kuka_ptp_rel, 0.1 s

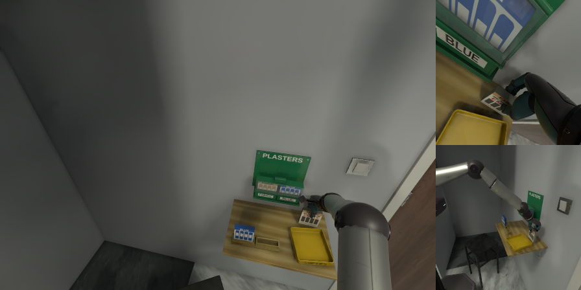R joints 3 78 -2 51 28 16 -34, 788 -13 947, 0 0 -100, 99 11 0, 15, tips 15 31 124, 24 61 126, 6 60 126, -10 40 63, -21 39 57. Torso joints 884. Base. Camera 28 184 1788, 77 28 -57, 34 -94 0

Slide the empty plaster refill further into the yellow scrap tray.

PTP_REL {A1 2.62, A2 -2.87, A3 3.86, A4 4.82, A5 -0.62, A6 -1.81, A7 -4.29}
GRIP(0.0)
SET_little({little_x -0.2, little_y 0.2, little_z -1.1})
